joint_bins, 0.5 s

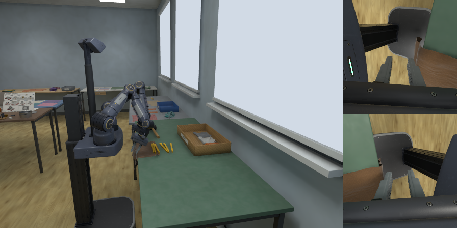R joints -55 77 -69 123 -127 -65 46, 263 -169 52, -47 0 -88, -88 0 47, 28. L joints 10 57 34 119 -43 57 -27, 261 78 52, -47 0 -88, 88 1 -47, 28. Torso joints 596. Base. Camera 260 -1587 688, 19 95 -25, 98 -19 0

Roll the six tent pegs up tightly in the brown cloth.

122 123 115 123 118 114 133 66 130 119 136 123 139 141 122 74 128 128 128 128
